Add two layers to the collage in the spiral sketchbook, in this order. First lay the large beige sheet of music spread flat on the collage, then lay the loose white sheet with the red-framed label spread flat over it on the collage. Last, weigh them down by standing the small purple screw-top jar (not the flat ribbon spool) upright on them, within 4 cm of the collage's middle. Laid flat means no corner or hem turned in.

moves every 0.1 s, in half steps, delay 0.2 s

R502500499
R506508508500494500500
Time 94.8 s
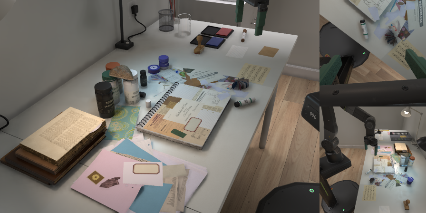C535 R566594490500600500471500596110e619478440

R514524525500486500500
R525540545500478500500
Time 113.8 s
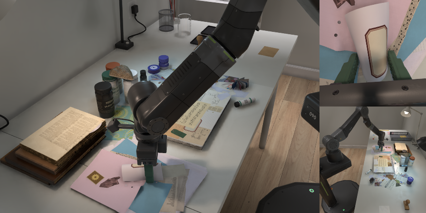C535 R489659401500600501507499600050e549530402

hold
hold
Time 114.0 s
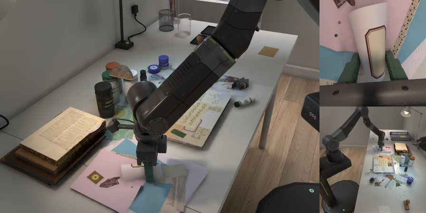C535 R489659401500600501507499600043e549530402

R503494501
R503490501
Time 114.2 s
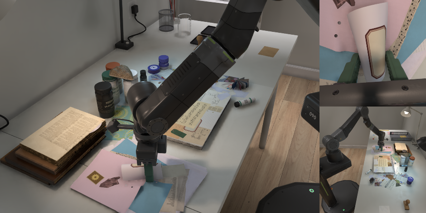C535 R489659401500600501507499600043e549530402

R502484499
R502478499
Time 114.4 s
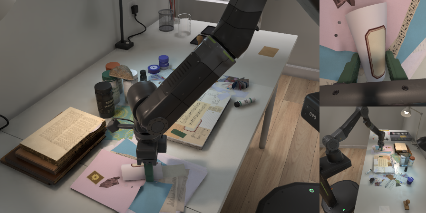C535 R489658401500600501507499600043e549530402

R503466503500494500500
R505454506500484500500
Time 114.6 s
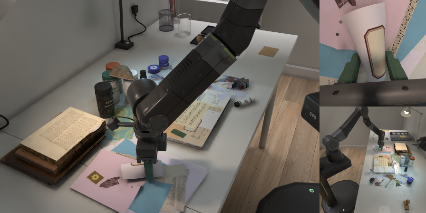C535 R489656401500600501507499600043e550529402

R508448516500474500500
R514450531500468500500
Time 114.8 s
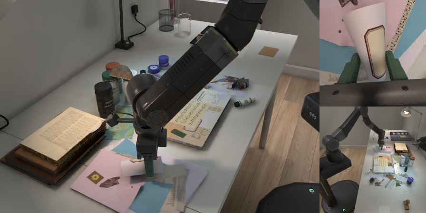C535 R489652401500600501504499600043e551526402

R524460553500464500500
R533474571500464500500
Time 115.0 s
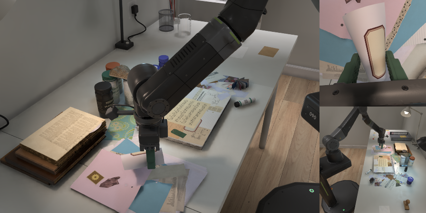C535 R490647404500600501493499600043e554522404

R537486580500464500500
R538494586500466500500
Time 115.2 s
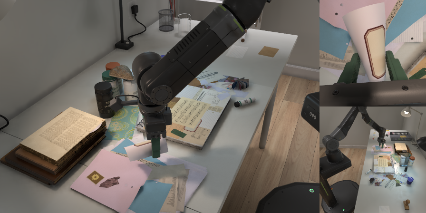C535 R493643410500600501479499598043e556518407

R539498588500466500500
R540498587500464500500
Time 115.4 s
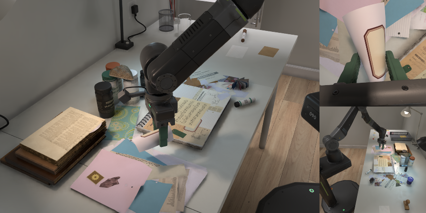C535 R497642419500600500466500594043e558514412

R540498587502464499500
R540498587502466499500
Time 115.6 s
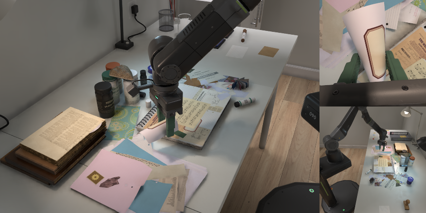C535 R501642429500600500454500589043e559512418

R540500585500466500500
R540500585500464500500
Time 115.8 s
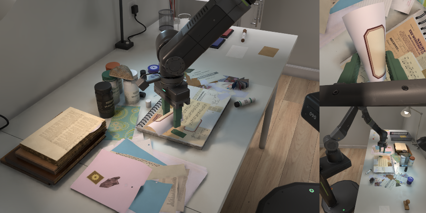C535 R505642438500600500443500582043e560510423

R540500587502464499500
R540500587502464499500
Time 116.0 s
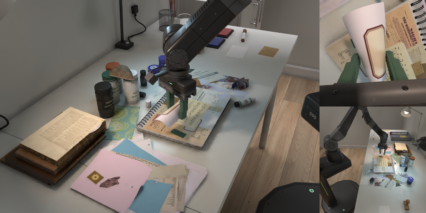C535 R509642447500600500433500574043e561509429

R536508578500466500500
R531520567500466500500
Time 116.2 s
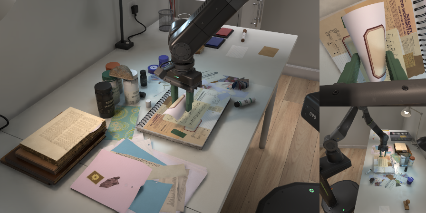C535 R513642457500600500423500564043e562508435

R524532551502476499500
R515538533503490501500
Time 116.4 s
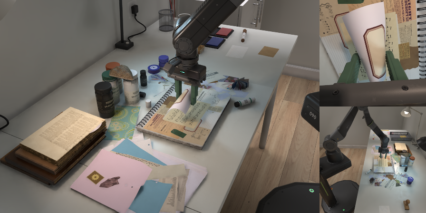C535 R517644465500600499416500554043e563508440

R509540515
R505536506500500500527
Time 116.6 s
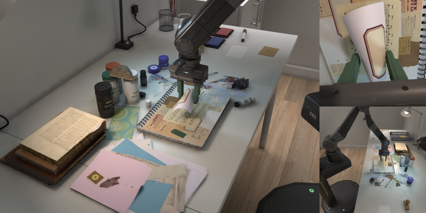C535 R519648471500600500412500547043e562510444

R504524500
R502508499
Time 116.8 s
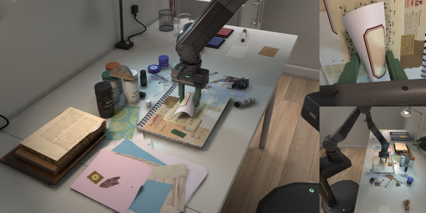C535 R520652472500600500412500547043e560513446

hold
R502498499
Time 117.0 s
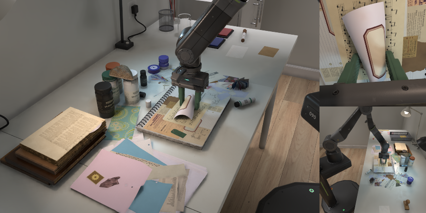C535 R520655472500600500412500547043e558515447

hold
hold
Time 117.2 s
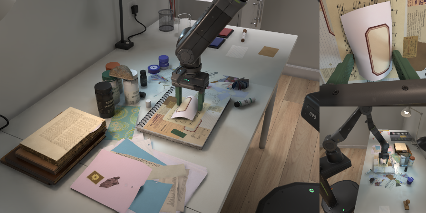C535 R520655472500600500412500547071e558515447

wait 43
R502498499500500500530
hold
R502496499
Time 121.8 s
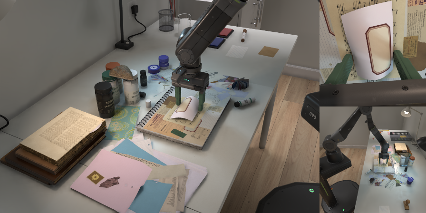C535 R520655472500600500412500547070e558515447

R502492499
R502488499
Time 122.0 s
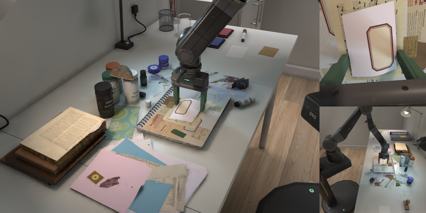C535 R520655472500600500412500547094e558515447

R502480499
R502472499
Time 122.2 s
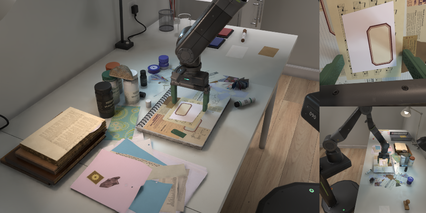C535 R520654472500600500412500547100e558515447

R502460499
R504454498
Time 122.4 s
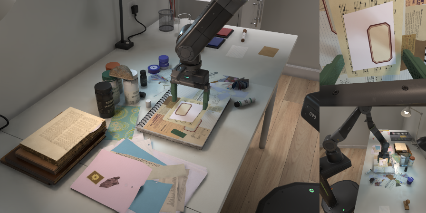C535 R520651472500600500412500547100e559514447

R502464499
R502484499
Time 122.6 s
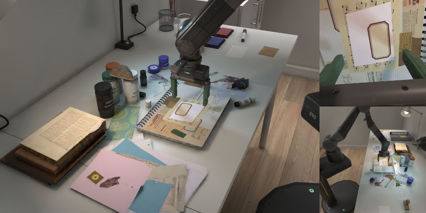C535 R520647472500600500412500547100e561511446

hold
hold
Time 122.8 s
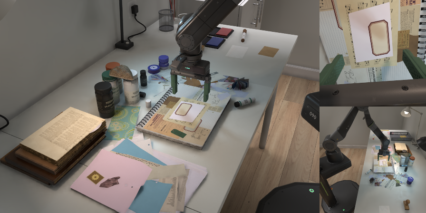C535 R520644472500600500412500547100e564508445

hold
hold
R503498497
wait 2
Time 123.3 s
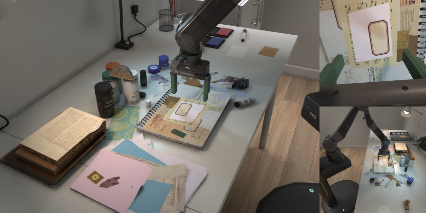C535 R520644472500600500412500547100e564508445

R498494521499508503497
R495490546496516506493
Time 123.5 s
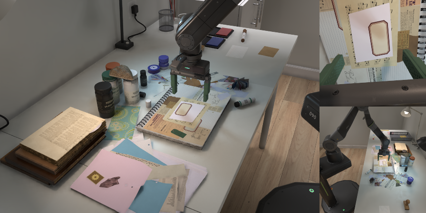C535 R520644472500600500412500547100e564508445

R491488570493524510500
R489486585494530511489
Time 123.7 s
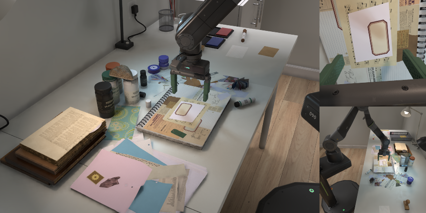C535 R520644473500600500413500549100e564508446

R487484592494532511500
R486482593492532512496
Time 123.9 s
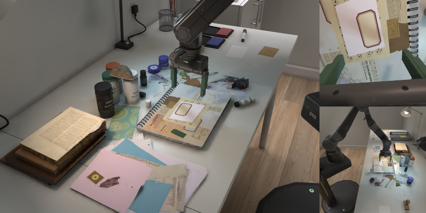C535 R518643481496600497417498556093e565508451

R486482593492532512500
R486484594493532510496
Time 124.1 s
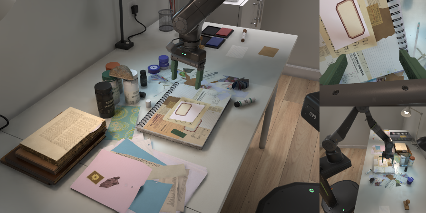C535 R517641491492600496425496566089e567509458

R486484594493534510500
R486482593492534512496
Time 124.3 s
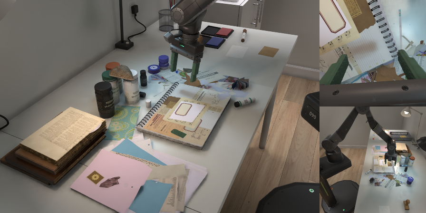C535 R515639501486599494434495575085e568510464

R486482593492532512500
R485482595494532511496
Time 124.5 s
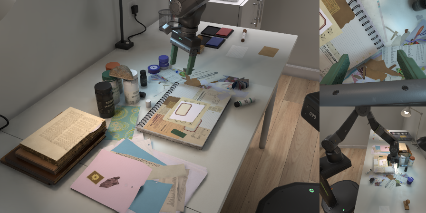C535 R513638512482598493444496583081e569513470

R485484595494534511500
R486484594492534512496
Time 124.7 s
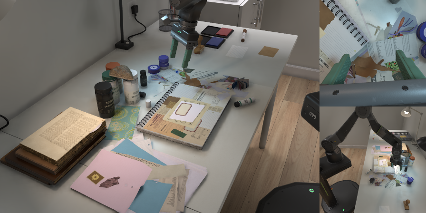C535 R512636522477597493455496589077e571515476

R486490588492532512500
R482500579494530511500
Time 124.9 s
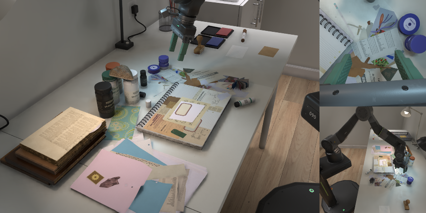C535 R510634533472596494466496594073e572518481

R478522561495524509500
R476542544498514505500
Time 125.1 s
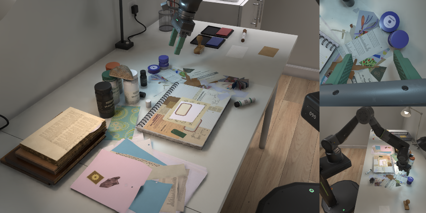C535 R508633543467594494479498598069e572521486

R480552523499506503500
R483548506
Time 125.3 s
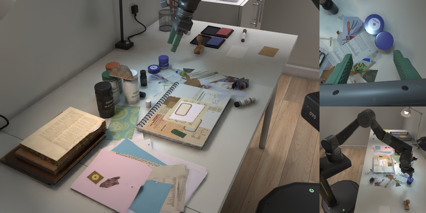C535 R506635550464593496488500599069e572526490

R491528500
hold
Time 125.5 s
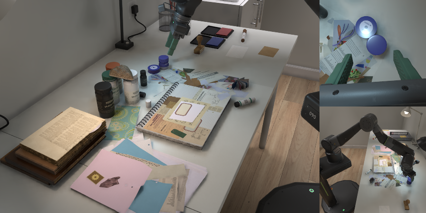C535 R503641553463593496490501600069e569532493

hold
hold
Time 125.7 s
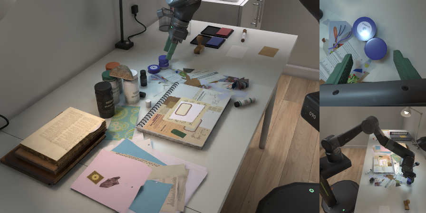C535 R502645553463593496491501600069e568535494

hold
R496512500500500500497
